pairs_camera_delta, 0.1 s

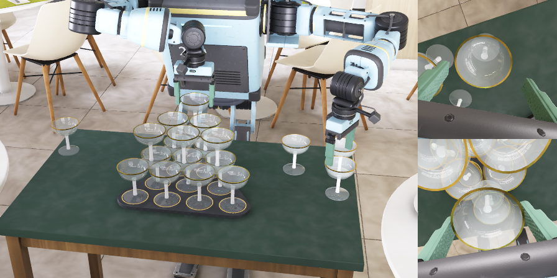R -43 -114 1733, 1 88 47, -99 -7 15, 91. L 372 40 1638, 1 87 48, -63 38 -67, 106. Base. Camera 960, -1 -88 -48

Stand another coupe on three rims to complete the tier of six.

R: position x=+0 y=+0 z=+0 rotation rx=-0.1 ry=+0.0 rz=+0.0 grip=-6 | L: position x=+9 y=+3 z=+4 rotation rx=+0.0 ry=+0.0 rz=-0.1
